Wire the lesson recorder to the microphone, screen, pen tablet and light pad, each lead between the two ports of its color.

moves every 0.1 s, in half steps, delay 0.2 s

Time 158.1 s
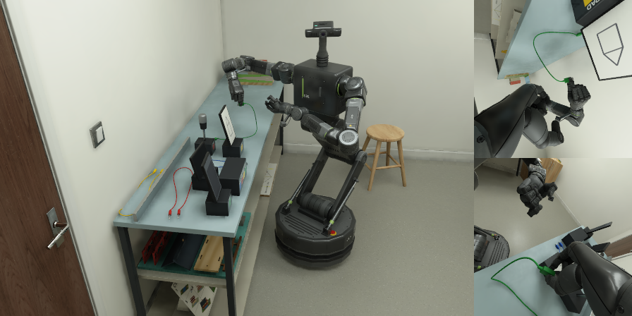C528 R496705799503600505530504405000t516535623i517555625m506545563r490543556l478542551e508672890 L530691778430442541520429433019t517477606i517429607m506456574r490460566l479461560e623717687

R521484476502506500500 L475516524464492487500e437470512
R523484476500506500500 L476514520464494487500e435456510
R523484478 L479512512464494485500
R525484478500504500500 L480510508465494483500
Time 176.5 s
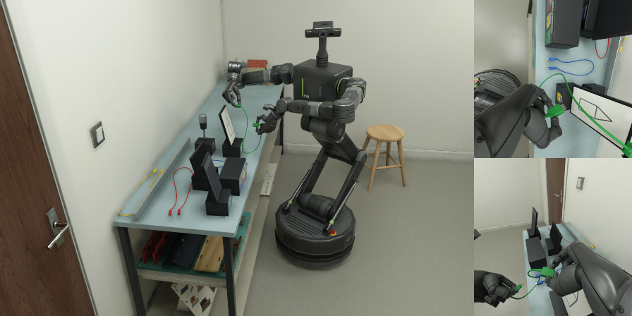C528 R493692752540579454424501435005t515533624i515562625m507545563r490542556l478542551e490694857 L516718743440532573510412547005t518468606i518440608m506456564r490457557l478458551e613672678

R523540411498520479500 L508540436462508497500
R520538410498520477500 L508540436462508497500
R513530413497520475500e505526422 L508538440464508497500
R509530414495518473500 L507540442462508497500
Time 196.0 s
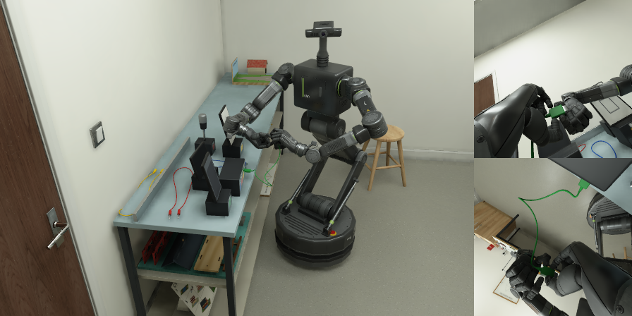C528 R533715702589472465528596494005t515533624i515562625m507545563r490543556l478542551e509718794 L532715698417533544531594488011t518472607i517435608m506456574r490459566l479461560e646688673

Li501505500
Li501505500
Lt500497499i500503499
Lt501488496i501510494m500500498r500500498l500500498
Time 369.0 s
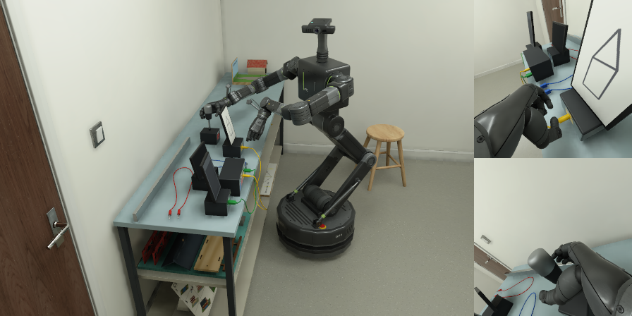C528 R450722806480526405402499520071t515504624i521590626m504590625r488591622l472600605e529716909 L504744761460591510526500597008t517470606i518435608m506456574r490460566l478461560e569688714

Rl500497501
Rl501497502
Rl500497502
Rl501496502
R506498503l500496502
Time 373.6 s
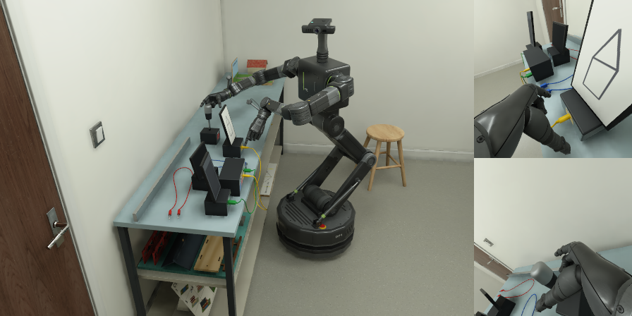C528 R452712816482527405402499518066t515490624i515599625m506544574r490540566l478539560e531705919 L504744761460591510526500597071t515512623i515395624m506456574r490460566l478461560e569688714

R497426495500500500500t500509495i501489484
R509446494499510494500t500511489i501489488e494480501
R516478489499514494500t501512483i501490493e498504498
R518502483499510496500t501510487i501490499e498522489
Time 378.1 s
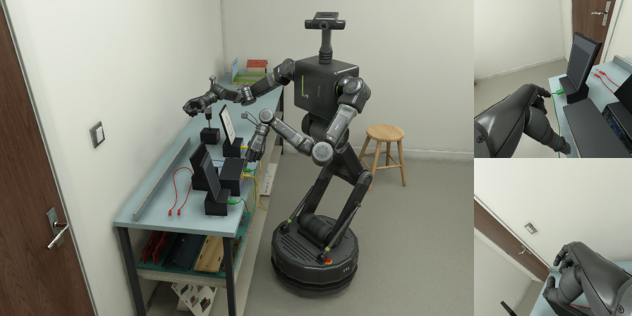C528 R440680708496527404400499504012t517527606i517567607m506543574r490540566l479539560e506700816 L501724663458591504509500600071t515512623i515395624m506456574r490460566l478461560e585710650

B504503502
hold
B502501501
B502502501
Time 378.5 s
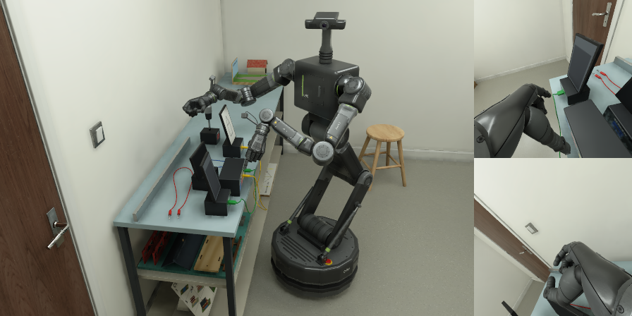C528 R440680707497526404400499503012t517527606i517567607m506543574r490540566l479539560e505700813 L500724663458591503509501600071t515512623i515395624m506456574r490460566l478461560e585710648

B502502501
B502502501
B503503501
B505504501
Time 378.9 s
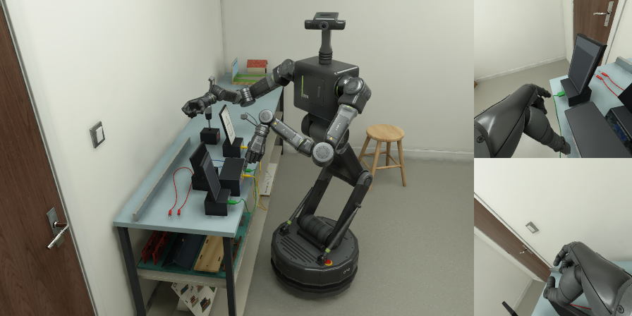C528 R440680705497526404400499503012t517527606i517567607m506543574r490540566l479539560e504700812 L501724661458591503509501600071t515512623i515395624m506456574r490460566l478461560e585710646

B506505502
B506505502
B506505502
B506506502
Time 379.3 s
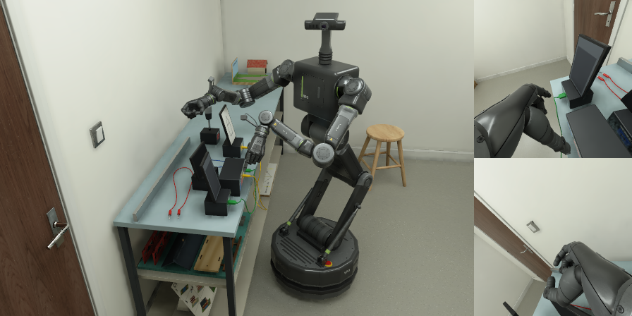C528 R439680701497526404400499503012t517527606i517567607m506543574r490540566l479539560e503700808 L500724657458591503508500600071t515512623i515395624m506456574r490460566l478461560e585710643

B507506503
B507506503
B508507503
B508507503
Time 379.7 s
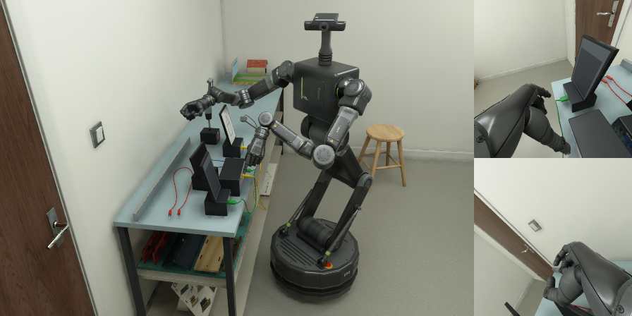C528 R439680697498526403400499502012t517527606i517567607m506543574r490540566l479539560e502700805 L500724654458591503507501600071t515512623i515395624m506456574r490460566l478461560e585710641

B508507503
B508507504
B508507504
B508507503
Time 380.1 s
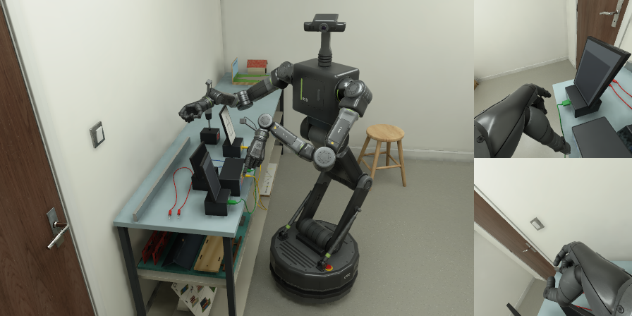C528 R438680691499526404400499501012t517527606i517567607m506543574r490540566l479539560e501700800 L499724648458591502507500600071t515512623i515395624m506456574r490460566l478461560e584710636

B508507502
B508507503
B507506503
B507506503
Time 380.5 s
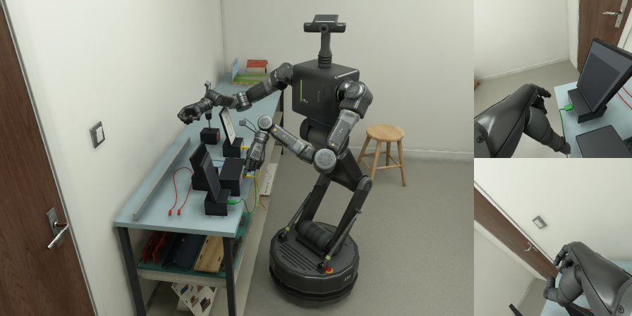C528 R437680685500526403400499500012t517527606i517567607m506543574r490540566l479539560e498700793 L499724642458591502506501600071t515512623i515395624m506456574r490460566l478461560e584710630

B507506502
B506505502
B505505502
B505504502
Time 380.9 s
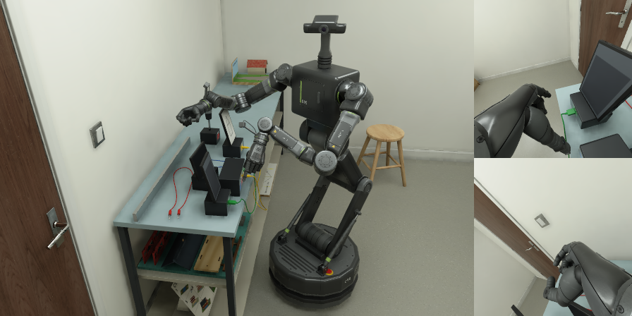C528 R436680680501526403400499499012t517527606i517567607m506543574r490540566l479539560e497700790 L499724638458591502505501600071t515512623i515395624m506456574r490460566l478461560e584710628

B504503502
B503503501
B502503501
hold
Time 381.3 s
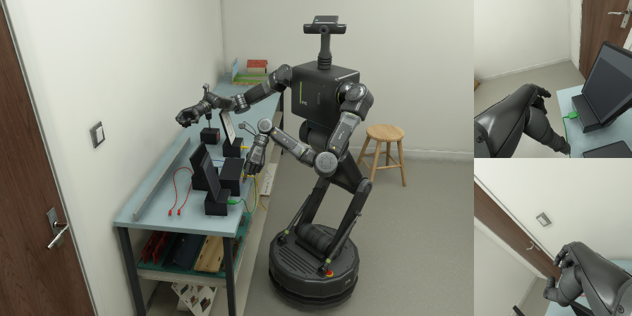C528 R436680677501526404400499499012t517527606i517567607m506543574r490540566l479539560e496700786 L499724635458591501504500600071t515512623i515395624m506456574r490460566l478461560e584710625

B501500501
hold
hold
B501501500
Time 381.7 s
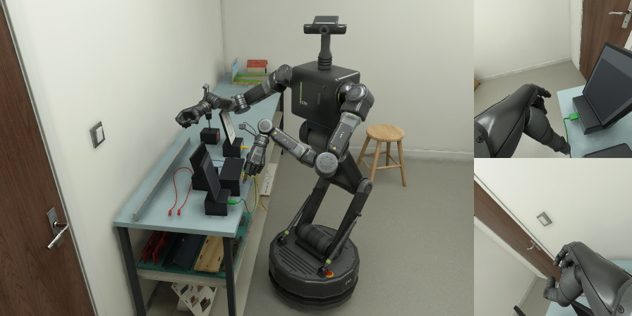C528 R436680676501526403400499498012t517527606i517567607m506543574r490540566l479539560e496700785 L499724634458591501504501600071t515512623i515395624m506456574r490460566l478461560e584710624

hold
B501501500
B501501500
B502502501
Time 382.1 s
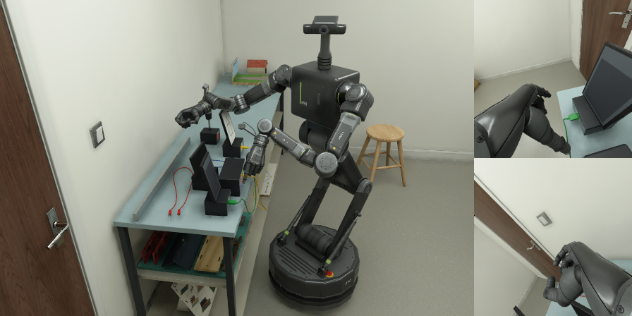C528 R436680675501526404400499498012t517527606i517567607m506543574r490540566l479539560e496700785 L499724634458591501504500600071t515512623i515395624m506456574r490460566l478461560e584710623

hold
B502502501
B503502501
B503502501
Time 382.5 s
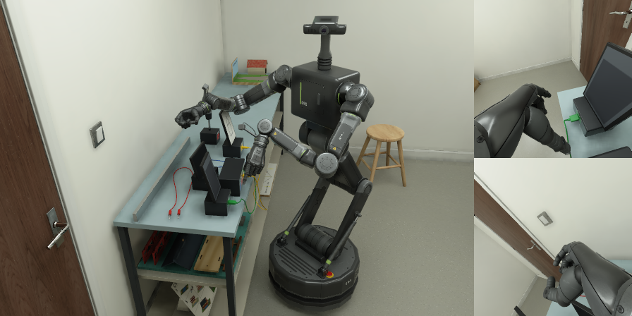C528 R436680674502526403400499498012t517527606i517567607m506543574r490540566l479539560e495700783 L499724633458591501504501600071t515512623i515395624m506456574r490460566l478461560e584710622

B503502501
B503503501
B503503501
B503503501
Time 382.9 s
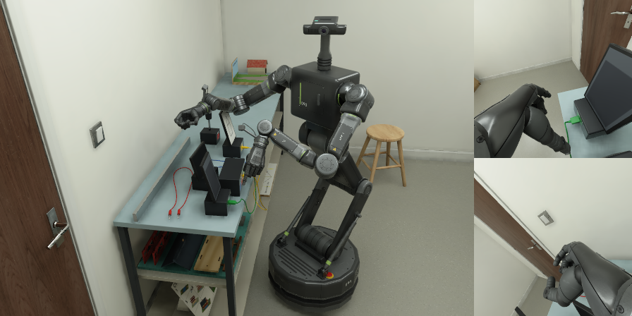C528 R435680672502526403400499498012t517527606i517567607m506543574r490540566l479539560e495700781 L499724631458591501503501600071t515512623i515395624m506456574r490460566l478461560e584710621

B503503502
B504503502
B504503501
L502498500 B504504501
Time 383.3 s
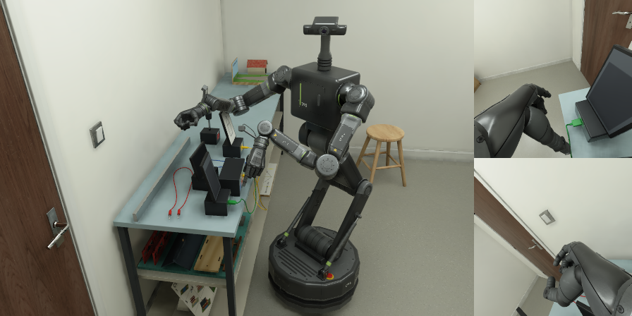C528 R436680670502526404400499497012t517527606i517567607m506543574r490540566l479539560e494700780 L499724629458591501503501600071t515512623i515395624m506456574r490460566l478461560e584710619

B504504502
B504504502
B504503501
B504503501
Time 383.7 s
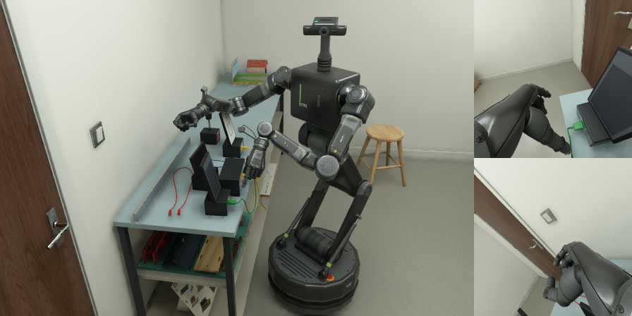C528 R435680667503526404400499497012t517527606i517567607m506543574r490540566l479539560e494700777 L499724626458591501503501600071t515512623i515395624m506456574r490460566l478461560e584710617

B504504502
B504504502
B504504502
B504503501
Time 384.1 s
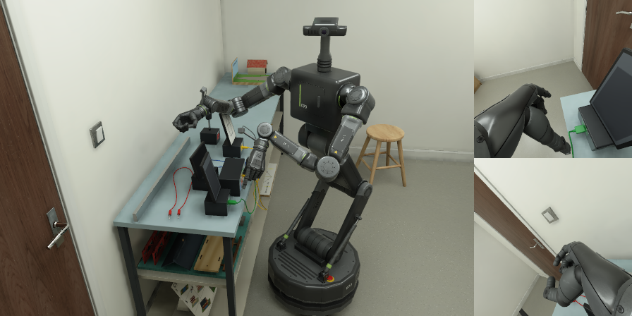C528 R435680663503526404400499496012t517527606i517567607m506543574r490540566l479539560e493700774 L499724623458591500502501600071t515512623i515395624m506456574r490460566l478461560e584710614

B504503501
B504503502
B504504502
B504503501
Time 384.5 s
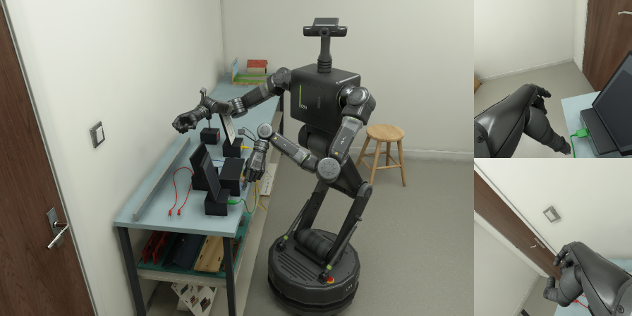C528 R435680661504526404400499496012t517527606i517567607m506543574r490540566l479539560e492700772 L499724621458591500502501600071t515512623i515395624m506456574r490460566l478461560e584710613

B504503501
B504503502
B503503502
B503503501
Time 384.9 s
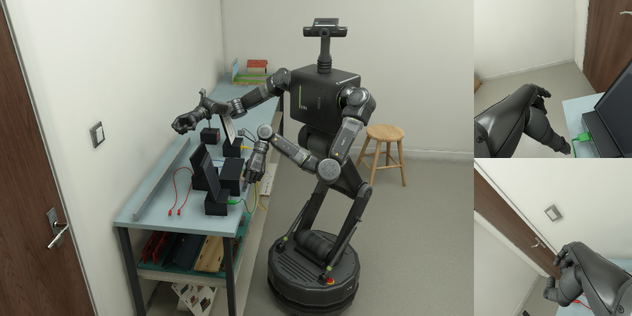C528 R434680657504526404400499496012t517527606i517567607m506543574r490540566l479539560e491700768 L498724618458591500501501600071t515512623i515395624m506456574r490460566l478461560e584710610

B503503501
B503502501
B502502501
B502502501
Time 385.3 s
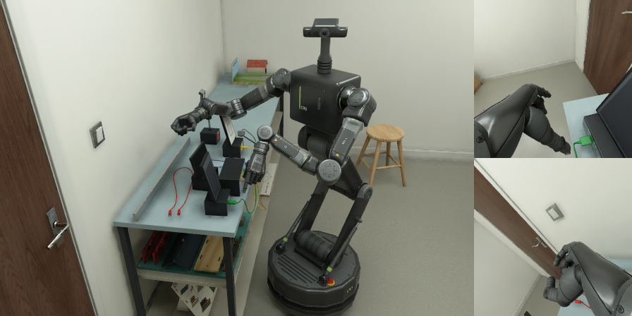C528 R434680655504526404400499495012t517527606i517567607m506543574r490540566l479539560e491700767 L499724616458591500501501600071t515512623i515395624m506456574r490460566l478461560e584710608

B502502501
B502501500
B501501500
B501501500
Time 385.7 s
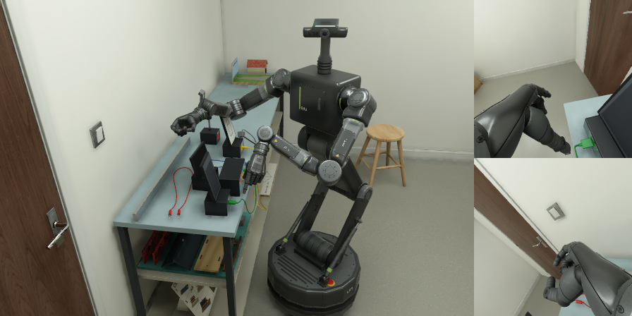C528 R434680654505526404400499495012t517527606i517567607m506543574r490540566l479539560e490700765 L498724615458591500501501600071t515512623i515395624m506456574r490460566l478461560e584710607

hold
B501501500
hold
B503502501
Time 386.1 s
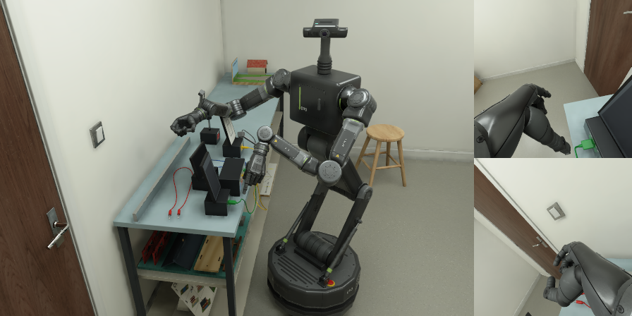C528 R434680653505526404400499495012t517527606i517567607m506543574r490540566l479539560e490700765 L498724614458591500501501600071t515512623i515395624m506456574r490460566l478461560e584710607

B510509504
B521519509
B532528513
B540535516
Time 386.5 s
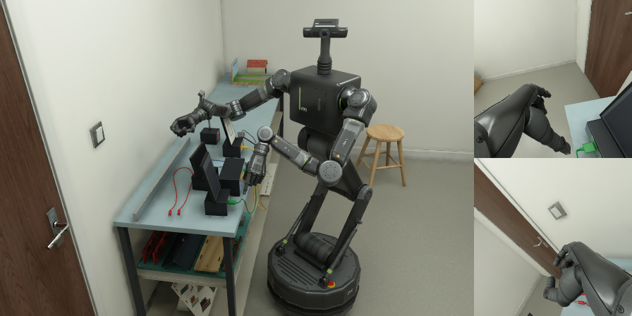C528 R434680648506525403400499494012t517527606i517567607m506543574r490540566l479539560e489700757 L499723609458591499499501600071t515512623i515395624m506456574r490460566l478461560e584710601

B542538516
B541537516
B535531513
B525522510
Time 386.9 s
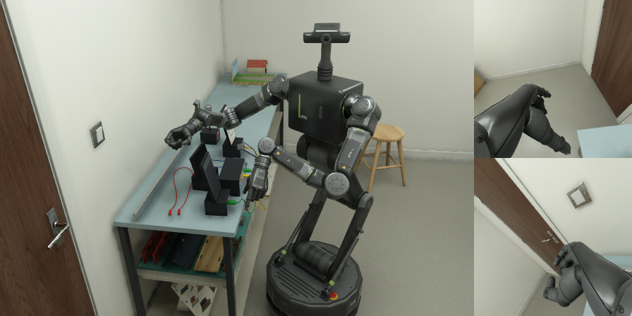C528 R433680618510526404401499490012t517527606i517567607m506543574r490540566l479539560e484700736 L499724582459591498495500600071t515512623i515395624m506456574r490460566l478461560e585710583

B514512506
B507505503
B510506503
B515509505
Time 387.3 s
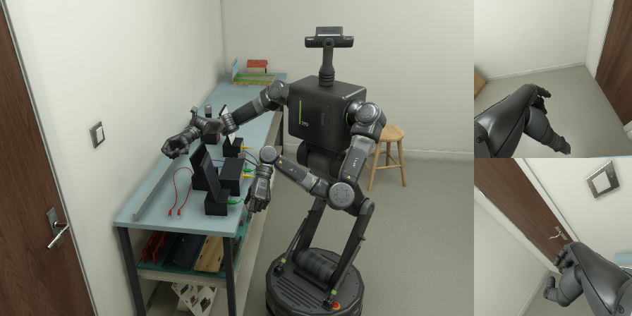C528 R433680602512526404401499487012t517527606i517567607m506543574r490540566l479539560e480700718 L501724568458591497493500600071t515512623i515395624m506456574r490460566l478461560e586710567

B515509505
hold
hold
B500500500
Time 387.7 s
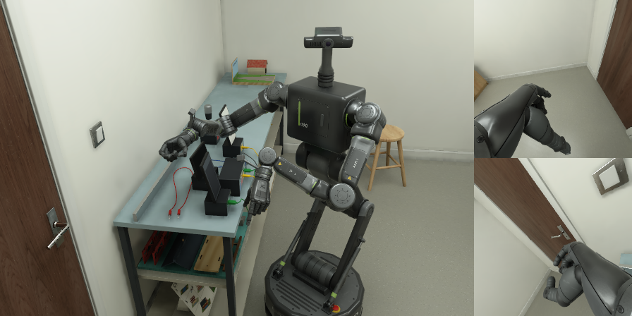C528 R432681593514527405401500486012t517527606i517567607m506543574r490540566l479539560e478700710 L499724560459591496491500600071t515512623i515395624m506456574r490460566l478461560e586710561

B502501501
B503502501
B504503502
B505503502
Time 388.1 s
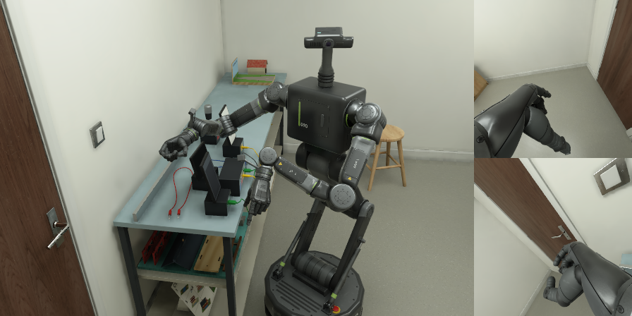C528 R432680595514526404401499486012t517527606i517567607m506543574r490540566l479539560e478700711 L500723562458591495491501600071t515512623i515395624m506456574r490460566l478461560e585710561

B507503502
B507504502
B507504502
B507505503
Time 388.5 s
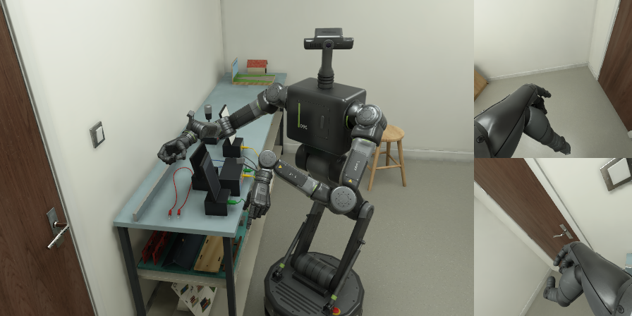C528 R432680590514526405401499485012t517527606i517567607m506543574r490540566l479539560e476700707 L499724557459591496491500600071t515512623i515395624m506456574r490460566l478461560e585710559

B508505503
B509505503
B509505503
B509505503
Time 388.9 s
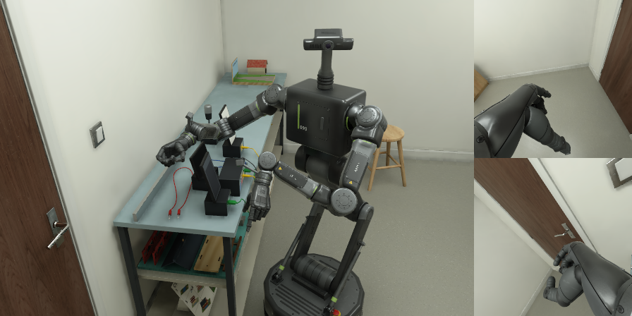C528 R431680585515526405401499484012t517527606i517567607m506543574r490540566l479539560e475700702 L499724553459591495490501599071t515512623i515395624m506456574r490460566l478461560e585710555

B509506503
B510506503
B510506503
B509505503
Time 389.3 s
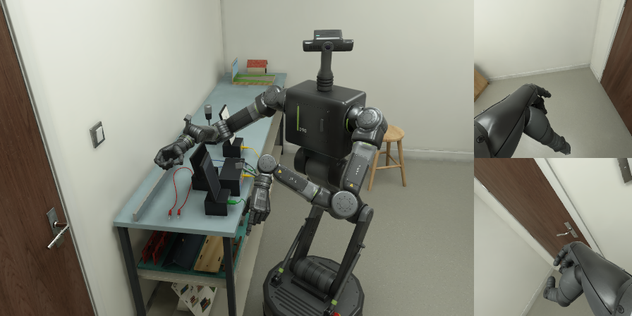C528 R430680580516526405401499483012t517527606i517567607m506543574r490540566l479539560e474700697 L499724548459591495489501599071t515512623i515395624m506456574r490460566l478461560e585710551

B508505503
B508505503
B508505503
B508504503
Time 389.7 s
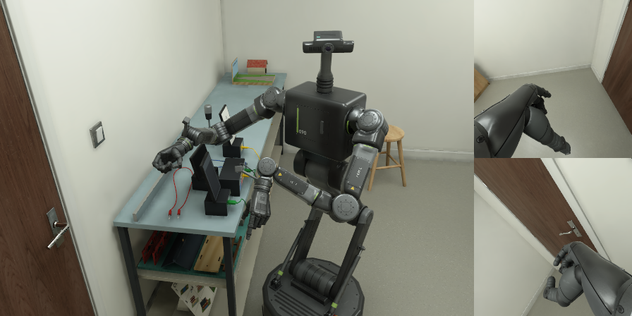C528 R430680574517526405402499482012t517527606i517567607m506543574r490540566l479539560e472700692 L499724543459591495488501599071t515512623i515395624m506456574r490460566l478461560e585710546

B508504503
B507504502
B506504502
B505503502
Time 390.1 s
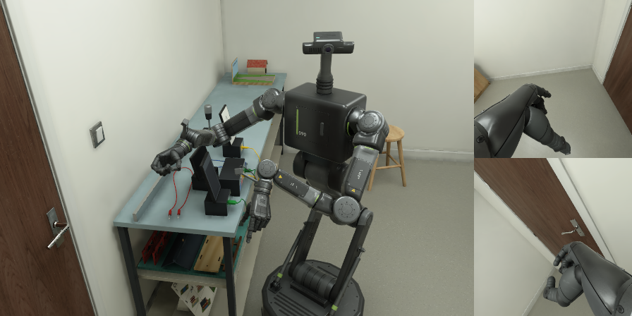C528 R430680569518526405402499482012t517527606i517567607m506543574r490540566l479539560e471700687 L499724538459591494487501599071t515512623i515395624m506456574r490460566l478461560e584710543

B504503501
B503502501
B503502501
hold
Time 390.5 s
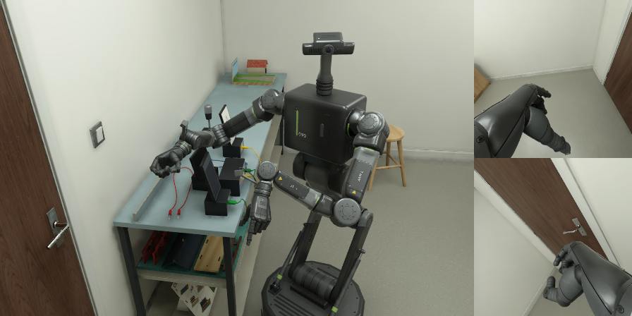C528 R430680566518526405402499481012t517527606i517567607m506543574r490540566l479539560e470700684 L499724536459591494487501599071t515512623i515395624m506456574r490460566l478461560e584710540

hold
hold
B501500500
hold
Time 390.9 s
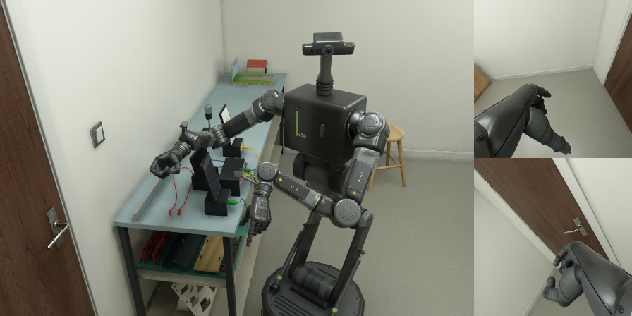C528 R430680564518526405402499481012t517527606i517567607m506543574r490540566l479539560e470700683 L499724535459591494487501599071t515512623i515395624m506456574r490460566l478461560e584710539

B501501500
hold
B502501501
B502501501
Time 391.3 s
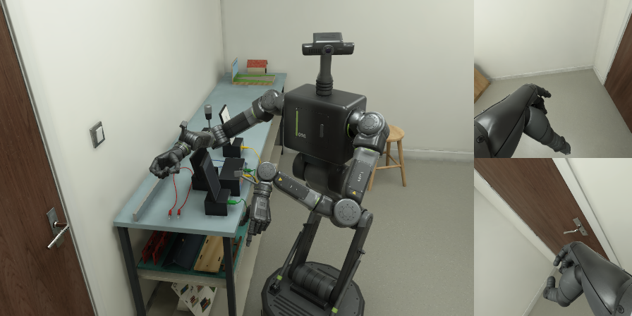C528 R429680564518526405402499481012t517527606i517567607m506543574r490540566l479539560e469700682 L498724534459591494487501599071t515512623i515395624m506456574r490460566l478461560e584710539

B503501501
B503501501
B503502501
B503502501
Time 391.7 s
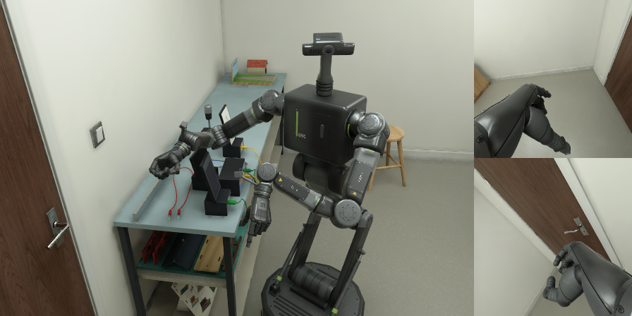C528 R429680563518526405402499481012t517527606i517567607m506543574r490540566l479539560e469700681 L499724533459591494486501599071t515512623i515395624m506456574r490460566l478461560e584710538

B503502501
B503502501
B503502501
B504502502
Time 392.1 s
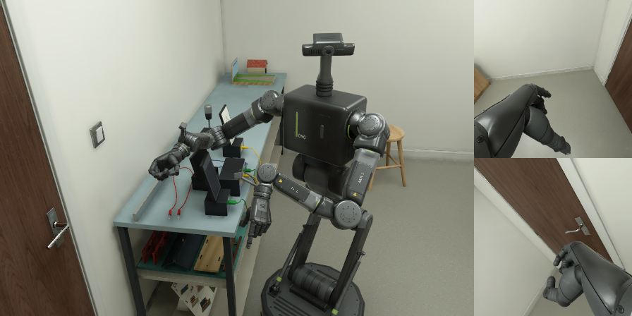C528 R429680560519526405402499480012t517527606i517567607m506543574r490540566l479539560e469700679 L499724531459591494486501599071t515512623i515395624m506456574r490460566l478461560e584710536

B504503502
B505503501
B505503501
B505502502
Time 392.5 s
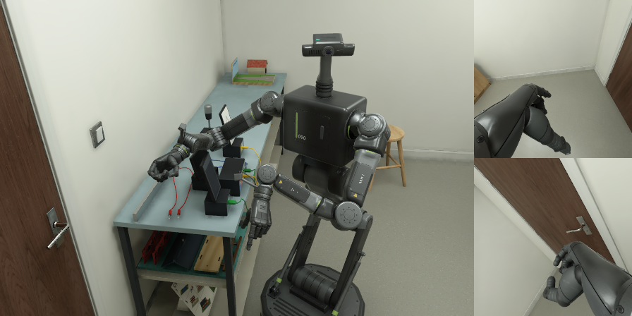C528 R429680558519526405402499480012t517527606i517567607m506543574r490540566l479539560e468700676 L499724529459591494486501599071t515512623i515395624m506456574r490460566l478461560e584710534

B504502502
B504503501
B504503501
B505503502
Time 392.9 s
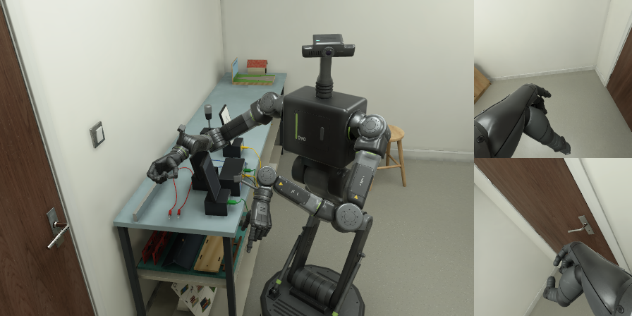C528 R429680555519526405402499480012t517527606i517567607m506543574r490540566l479539560e467700674 L499724526459591493485501599071t515512623i515395624m506456574r490460566l478461560e584710532

B505503503
B505503502
B505503502
B505503502
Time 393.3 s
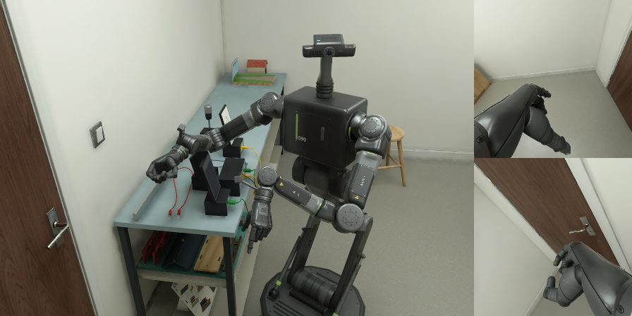C528 R429678554519526405402498480012t517527606i517567607m506543574r490540566l479539560e466699671 L499723524459591493485501599071t515512623i515395624m506456574r490460566l478461560e584710530

R496504491500500500500 B498499500
hold
B499499499
R498506491500500498500
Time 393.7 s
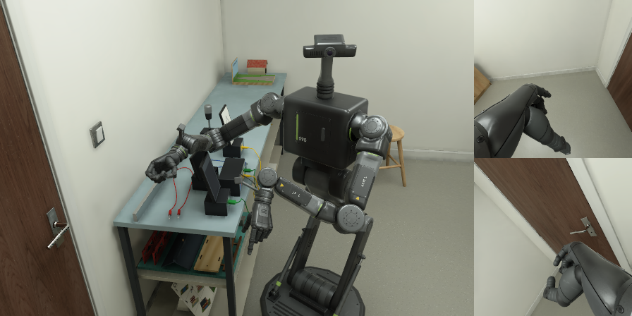C528 R428678553519526405402498480012t517527606i517567607m506543574r490540566l479539560e466699671 L499723524459591493485501599071t515512623i515395624m506456574r490460566l478461560e584710529

hold
hold
hold
hold
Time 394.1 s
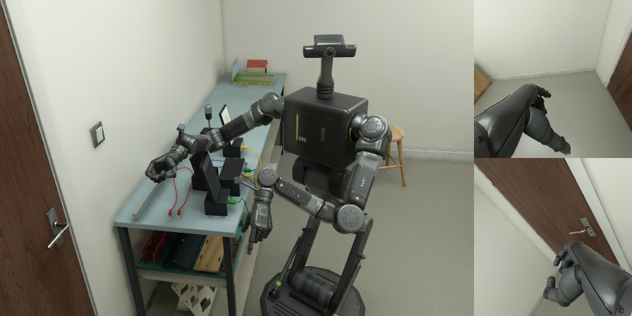C528 R428678553518526405402498480012t517527606i517567607m506543574r490540566l479539560e466699671 L499723524459591493485501599071t515512623i515395624m506456574r490460566l478461560e584710530

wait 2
R497500495500500500500
hold
R499502496
hold
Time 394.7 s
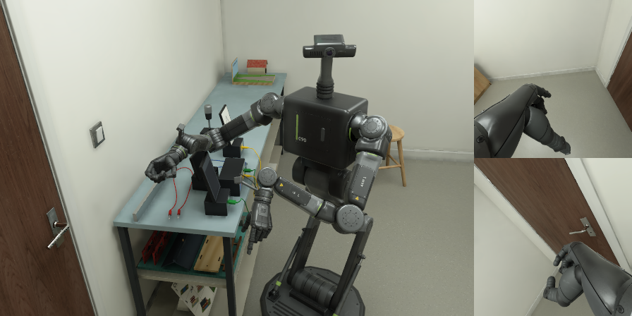C528 R428678553518526405402498480012t517527606i517567607m506543574r490540566l479539560e466699671 L499723524459591493485501599071t515512623i515395624m506456574r490460566l478461560e584710530

hold
R501498496500500500500
Re495488507
hold
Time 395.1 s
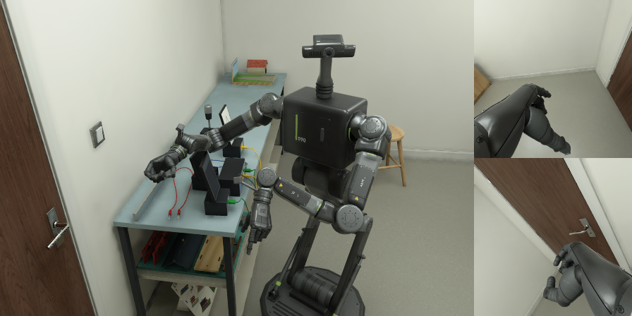C528 R427678554518526405402498481012t517527606i517567607m506543574r490540566l479539560e466699671 L498723524459591493485501599071t515512623i515395624m506456574r490460566l478461560e584710530

Re492482511
R504498501
hold
hold
